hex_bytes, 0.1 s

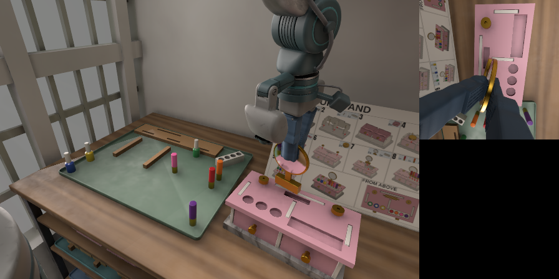R 182 260 416, 14 99 8, -74 16 -66, 5. Base. Camera 483, 2 49 87, 100 -4 0

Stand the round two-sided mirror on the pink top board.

85C7F384A81D7E4754FFF800800800
